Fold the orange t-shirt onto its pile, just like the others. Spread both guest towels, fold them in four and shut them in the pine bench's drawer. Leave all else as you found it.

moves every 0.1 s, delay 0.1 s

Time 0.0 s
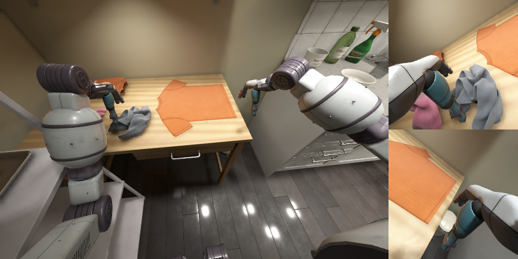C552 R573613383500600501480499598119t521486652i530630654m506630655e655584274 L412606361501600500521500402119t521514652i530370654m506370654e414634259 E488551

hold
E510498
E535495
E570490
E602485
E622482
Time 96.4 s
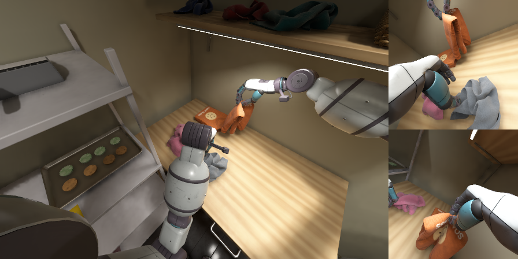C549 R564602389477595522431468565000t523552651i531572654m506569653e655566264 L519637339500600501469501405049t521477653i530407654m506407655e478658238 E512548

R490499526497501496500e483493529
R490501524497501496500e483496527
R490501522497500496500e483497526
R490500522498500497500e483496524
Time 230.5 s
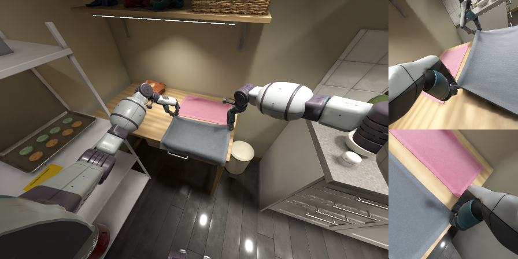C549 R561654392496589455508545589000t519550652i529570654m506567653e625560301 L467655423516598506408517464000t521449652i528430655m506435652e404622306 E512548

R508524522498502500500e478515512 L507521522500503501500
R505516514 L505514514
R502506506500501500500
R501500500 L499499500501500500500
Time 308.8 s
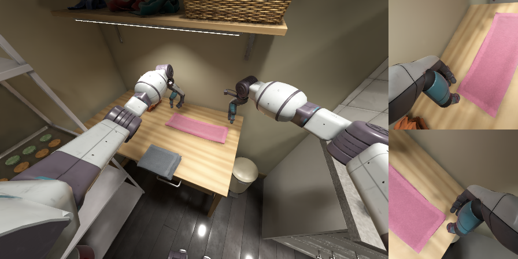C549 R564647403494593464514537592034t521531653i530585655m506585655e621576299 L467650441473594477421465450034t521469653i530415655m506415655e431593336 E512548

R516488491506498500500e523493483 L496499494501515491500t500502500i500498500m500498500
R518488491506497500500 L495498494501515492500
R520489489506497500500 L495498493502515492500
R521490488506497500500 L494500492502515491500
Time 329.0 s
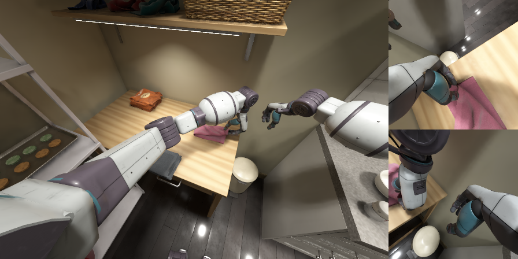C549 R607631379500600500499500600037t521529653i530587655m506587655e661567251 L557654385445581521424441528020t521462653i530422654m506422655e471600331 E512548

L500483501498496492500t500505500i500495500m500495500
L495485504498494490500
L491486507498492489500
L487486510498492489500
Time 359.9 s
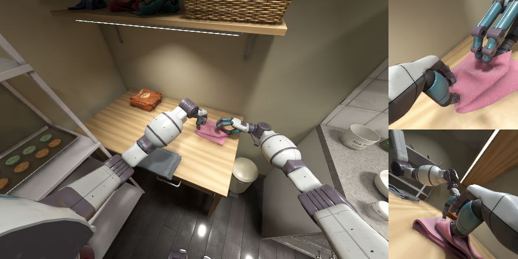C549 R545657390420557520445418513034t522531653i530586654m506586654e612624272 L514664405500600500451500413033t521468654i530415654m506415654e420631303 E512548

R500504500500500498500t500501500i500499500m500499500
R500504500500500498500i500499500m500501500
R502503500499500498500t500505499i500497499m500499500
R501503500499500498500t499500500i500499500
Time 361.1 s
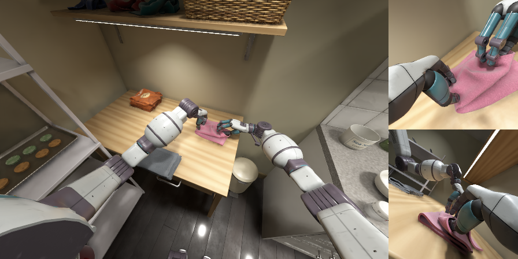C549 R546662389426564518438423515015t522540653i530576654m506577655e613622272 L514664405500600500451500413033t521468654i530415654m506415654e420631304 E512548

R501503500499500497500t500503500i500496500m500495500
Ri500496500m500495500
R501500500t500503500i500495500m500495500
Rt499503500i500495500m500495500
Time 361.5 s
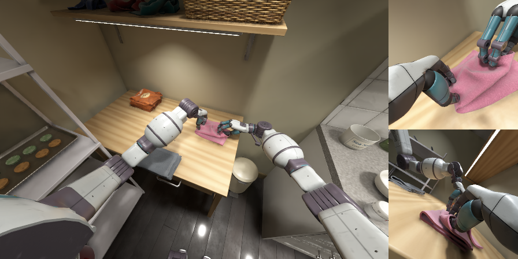C549 R547663389428567518435426516006t522545653i530571654m506570655e614622272 L514664405500600500451500413033t521468654i530415654m506415654e420631304 E512548

Rt499503500i500495500m500495500
Rt500503500i500495500m500495500
Rt500505500i500494500m500494500
R501498499t500506500i500493499
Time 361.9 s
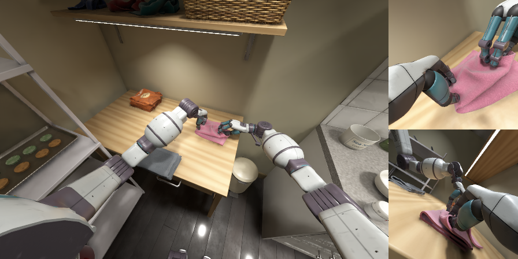C549 R547663389428567518435426516000t521546653i530567655m506565655e614622272 L514664405500600500451500413033t521468654i530415654m506415654e419631303 E512548

R502495498501501501500t501509498i499493498m500496498
R503493498t502522492i499485494m501492495
R502493497500501502500t503532487i498478491m501489494
R502493497500501502500t504534486i499478490m501489494e507499495
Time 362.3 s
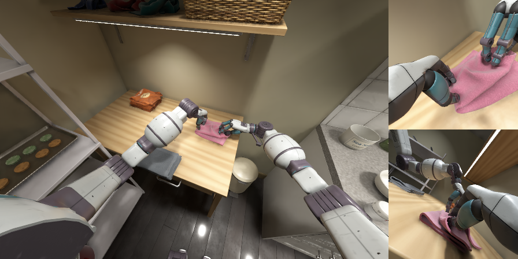C549 R548661388427566519436425516000t521545655i530563655m506562655e615622271 L514664405500600500451500413033t521468654i530415654m506415654e419631303 E512548

R502495497
R502494498500501501500i497480491
R502493498500502501500
R501496498500501501500
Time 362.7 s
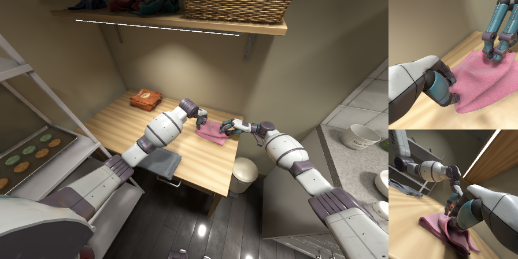C549 R548658387426565520437424517000t520547654i529563655m506561654e618622269 L514664405500600500451500413033t521468654i530415654m506415654e419631303 E512548

hold
hold
hold
hold
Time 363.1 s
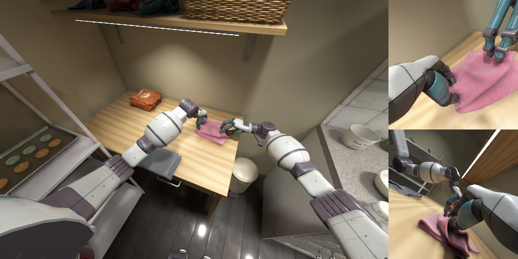C549 R549657387426564520438423517000t521547654i531563655m506561655e619622267 L514664405500600500451500413033t521468654i530415654m506415654e419631303 E512548

R501497498501502500500
R501494495503504499500
R501493493503505499500
R500492493503505499500
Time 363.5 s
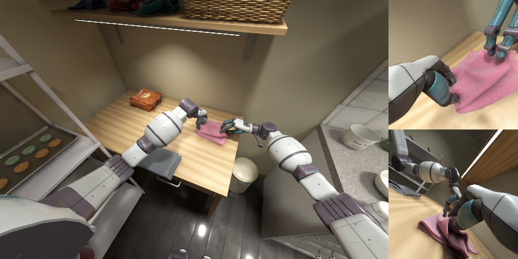C549 R549656386427564523438423518000t521547654i531563655m506561655e620623265 L514664405500600500451500413033t521468654i530415654m506415654e420631303 E512548

R500494493503505499500
R500495494503505499500
R499497493503505499500
R499498493503505499500
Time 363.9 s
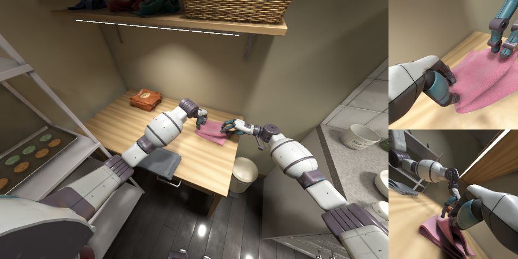C549 R549654384430564531438424519000t521547654i531563655m506561655e624624258 L514664405500600500451500413033t521468654i530415654m506415654e419631303 E512548

R499500492504506498500
R498500491505506498500
R498501490505506497500
R498502490505506496500e509501480
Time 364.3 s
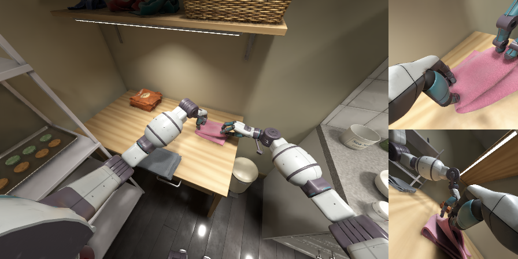C549 R549653381435564540438424520000t521547654i531563655m506561655e627626250 L514664405500600500451500413033t521468654i530415654m506415654e419631303 E512548

R497502490505506496500
R497503489505506496500
R497504489505506496500
R497504490505506496500
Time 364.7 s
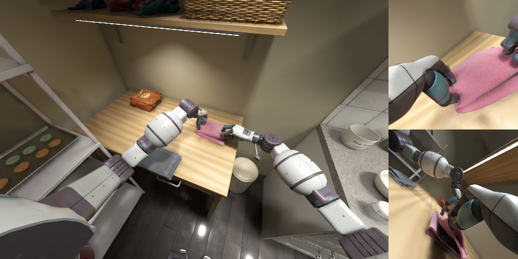C549 R548654378442565550435427520000t521547654i531563655m506561655e630627242 L514664405500600500451500413033t521468654i530415654m506415654e419631303 E512548

R497503491505506496500
R497504491505506496500
R497503492505505496500
R497504493505505496500
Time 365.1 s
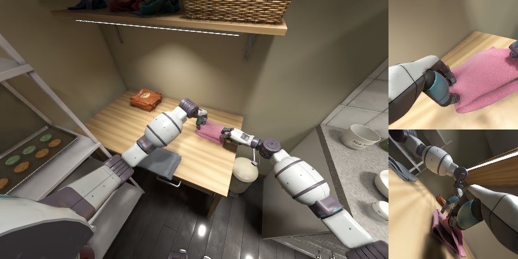C549 R547656374451564560432429521000t521547654i531563655m506561655e631629235 L514664405500600500451500413033t521468654i530415654m506415654e419631303 E512548

R497504494504505496500
R497505494504504496500
R498505494504504495500
R498505494504504495500
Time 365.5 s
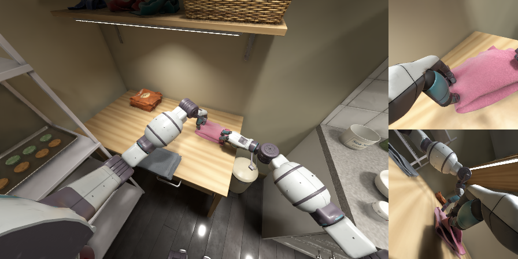C549 R546657372459563566430432521000t521547654i531563655m506561655e631630230 L514664405500600500451500413033t521468654i530415654m506415654e419631303 E512548

R498505494504505495500
R497505494504505496500
R498506495504505496500
R498505496504504496500
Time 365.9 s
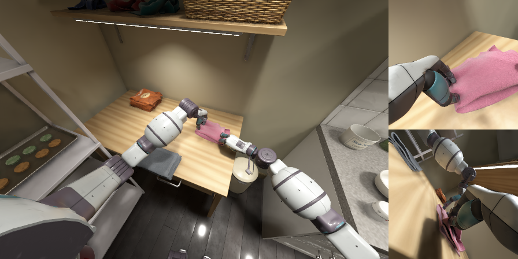C549 R546659370467561572427435521000t521547654i531563655m506561655e631631226 L514664405500600500451500413032t521468654i530415654m506415654e419631303 E512548

Re503497498
Rt504532487
hold
hold
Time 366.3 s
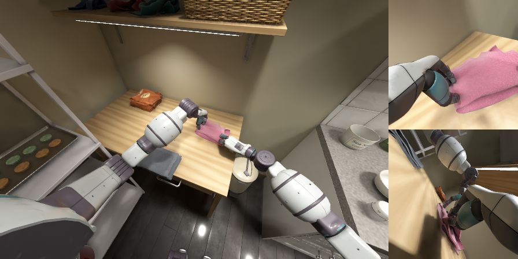C549 R546660369472560575425437522000t521547654i531563655m506561655e632631224 L514664405500600500451500413032t521468654i530415654m506415654e420631304 E512548

hold
L500496500
L500493500
L500490501
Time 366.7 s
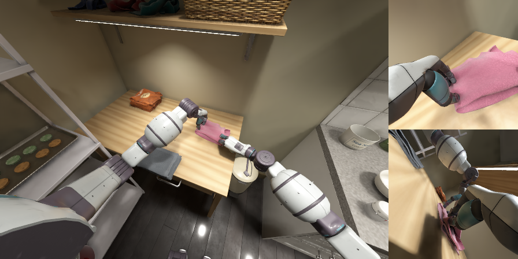C549 R546660369471560575425437522000t521547654i531563655m506561655e632631224 L514663405500600500451500413032t521468654i530415654m506415654e420631304 E512548

L500490500
L500489500
L500488500
R500499500501499499500 L501486500t500501499i500498500m500498500
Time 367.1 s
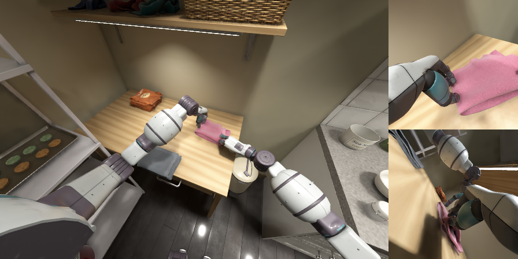C549 R546660369471560575425437522000t521547654i531563655m506561655e632631224 L514659405500600500451500413032t521468654i530415654m506415654e419630305 E512548

R500498501502498499500 L502485499500498500500i500499500m500499500
R501497502503497498500 L503484498t500505500i500496500m500496500
R501496503503496498500 L503482496500498500500t500503500i500499500m500499500
R501494504503496499500 L504481496500498500500t500505500i500496500m500496500e501494507
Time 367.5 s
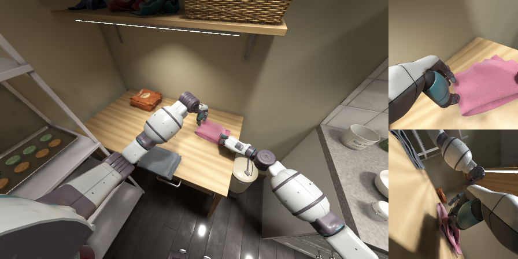C549 R546659370470558576423438517000t521547654i531563655m506561655e631632224 L515653404500600500452501412037t521470653i530413654m506413654e420629306 E512548

R500494505503497499500 L505481495499498501500t500502500i500499500m500499500
R500494505503497499500 L506482494499498501500t500505500i500496500m500495500
R501492506503497498500 L507484494500498500500t500502500i500499500m500498500
R501493505502496499500 L507487494500498500500t501505500i500496500m500495500
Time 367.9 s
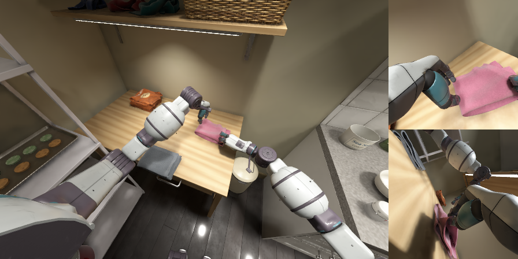C549 R546657371468556576422439512000t521547654i531563655m506561655e629633226 L516646402500600500455500411043t521474653i530410654m506410654e421627309 E512548

R501493505503496499500 L507488494500498500500t501501500i500499500m500499500
R501495505503496499500 L507490494t500504500i500495500m500496500
R501495505504496499500 L507493494500499500500t500501500i500498500m500499500
R500495505504496499500 L507494494500498500500t500505500i500495500m500496500
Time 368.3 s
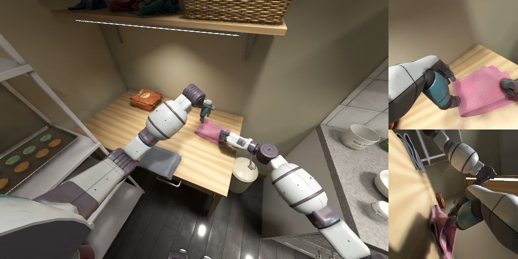C549 R546654374464553577420440504000t521547654i531563655m506561655e628633228 L519641400500600500457500410051t521478653i530406655m506406655e423627309 E512548

R500496504504496499500 L508495494t500502500i500499500m500499500
R501495505504496499500 L508495494500498500500t500505500i500496500m500496500
R501495505503496499500 L509495493t500501500i500499500m500499500
R501496505503496499500 L509496492500498500500t500504500i500496500m500496500
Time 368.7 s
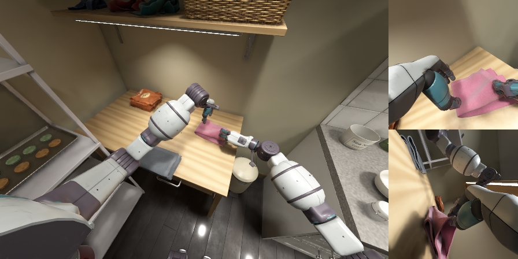C549 R546652375460549577420441496000t521547654i531563655m506561654e625635230 L522638397500600500460500408059t521482653i530403655m506403655e425627310 E512548

R501496505504496499500 L509496492t500501500i500499500m500499500
R501496505504495499500 L509496493500498500500t500504500i500496500m500496500
R501496505504495499500 L510497493t500501500i500499500m500499500
R501496506504496499500 L511498492499498500500t500504500i500496500m500496500
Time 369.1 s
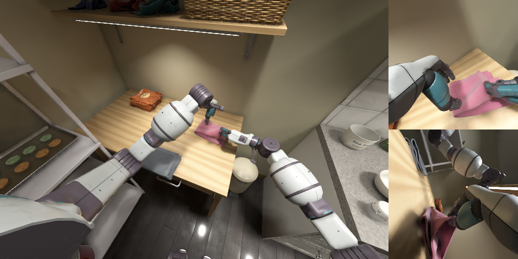C549 R546650377457546577419442489000t521547654i531563655m506561654e623636233 L526637395500600500461500408063t521484653i530400655m506400655e428628310 E512548

R500497505503496499500 L511500492t500507500i500494500m500493500
L507500495t500510500i500490500m500490500
L502500498t500510500i500490500m500490500
hold
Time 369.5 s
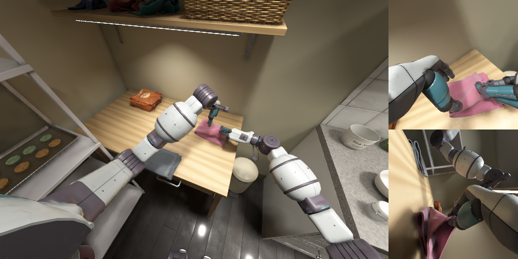C549 R546649379453543577419444482000t521547654i531563655m506561654e622636236 L530636392500600500463500407081t521492653i530391655m506391655e431629310 E512548

hold
hold
L498501494502500497500t501499500i499501500m500501500
L496502489504500494500t500498500i499502500m500502500
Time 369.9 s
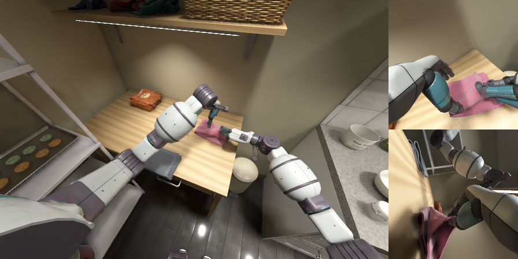C549 R546649379453544577419444483000t521547654i531563655m506561654e622636236 L530636392500600500463500407090t521497653i530387655m506387655e431629310 E512548

L494504485505500492500t500496500m500501500
L494502486506500491500t500492501i500504501m500502500
R500499500 L495504488506500491500t500499500i501500500m500501500
L496505489505500492500t500497500i500502500m500502500
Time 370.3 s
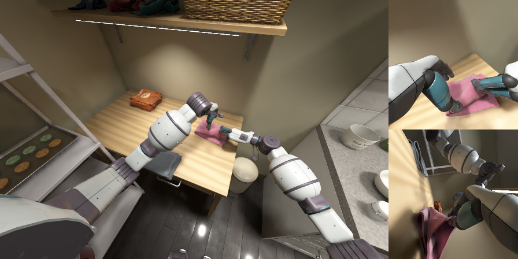C549 R546649379453544577419444482000t521547654i531563655m506561654e622636237 L528637387510599506464509407084t521493653i529389655m506388655e425634302 E512548

R500500500501500500500 L497507490505500492500t500502500i500499500
R500500500 L496506492505500492500t500499500i500503500m500503500
L496508492505500491500t500498500i500501500m500501500
L497507493505500491500t500499500i500499500m500501500
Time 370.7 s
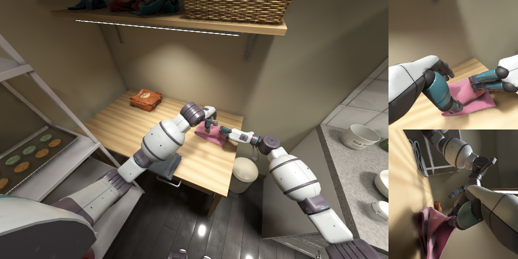C549 R546649379453543577419444482000t521547654i531563655m506561654e621636236 L527639383521597514465520408081t521492653i530390655m506390655e418639292 E512548

L498509494505500492500t500499500i500502500m500503500e485509478
L498508496505500492500t500498500i500502500m500501500e486507479
L498509497505501492500t500491500i500506500m500503500e488508478
L498509498505501492500t500499500i500500499e492509477
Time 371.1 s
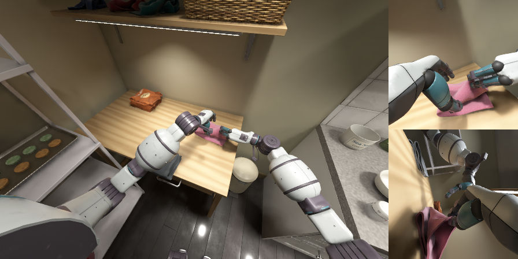C549 R546649379453543577419444482000t521547654i531563655m506561654e622636236 L527642381532593520468531410077t521490653i530392655m506393655e413643283 E512548

L500510499504500494500t500499500i500501500e495508482
L501509500503500496500t500503500m500501500
L503510501502500498500i500501500
L504512502501500498500i500501500
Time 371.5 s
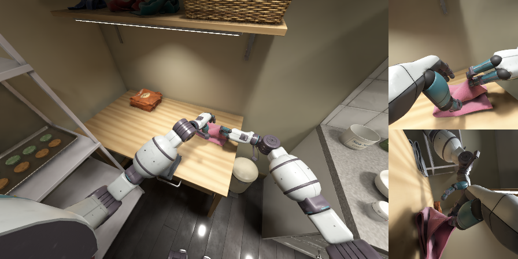C549 R546649379453543577419444482000t521547654i531563655m506561654e622636236 L527645381540588525471538412073t521487653i530394655m506394655e411645276 E512548

L506513503501500498500
L507513504502500498500
L508514504502500498500i500501500m500501500
L509515505501500498500
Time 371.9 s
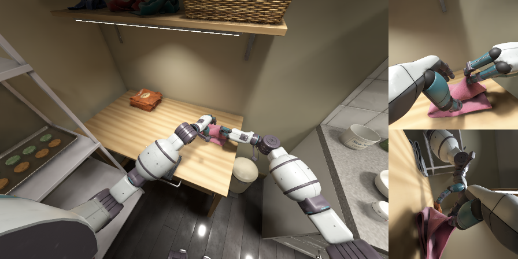C549 R546649379453543577419444482000t521547654i531563655m506561654e622636236 L529650382542587527472541413073t521488653i530395655m506395655e413647274 E512548

L509516507501500498500
L509514507502500498500
L506510505
hold
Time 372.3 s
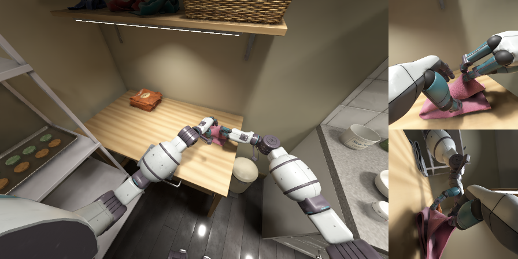C549 R546649379453543577419444482000t521547654i531563655m506561654e622636236 L533657385545585529473544414072t521488653i530396655m506395655e416649272 E512548

hold
Lt500499500i500502500m500502500
Lt500501500i501500500m500501500
Lt500494500i500504500m500502500
Lt500499500i500501500
